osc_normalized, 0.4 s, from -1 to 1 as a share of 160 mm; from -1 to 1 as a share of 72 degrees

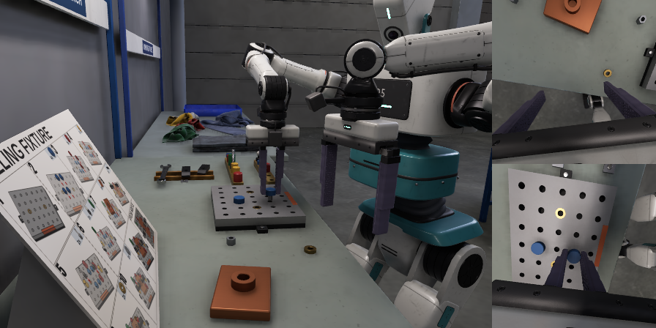R 422 -69 65, 0 0 -100, -95 31 0, 27. L 451 271 129, 0 0 -100, 0 -100 0, 128. Base. Camera 895 758 372, -42 -87 -25, -90 43 2

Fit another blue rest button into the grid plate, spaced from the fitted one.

[-0.001, 0.001, -0.026, 0.000, 0.000, 0.000, 1.00, 0.000, 0.000, 0.000, 0.000, 0.000, 0.000, -1.00, 0.000, 0.000, 0.000]
